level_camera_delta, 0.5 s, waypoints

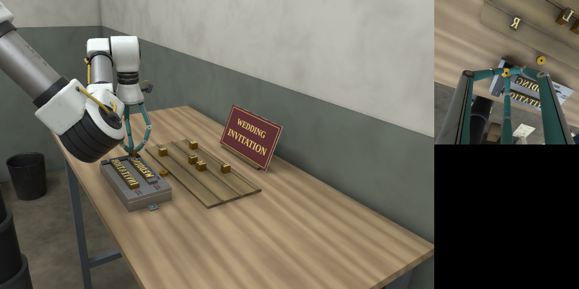R -242 457 1007, 0 100 0, 44 0 -90, 15, tips 0 -14 200, 12 7 199, -11 9 199. Base. Camera 529, 1 40 92, 100 -3 0

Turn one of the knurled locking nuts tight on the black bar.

R500497500500432500506t500500500i500500500m491499503 B500500500
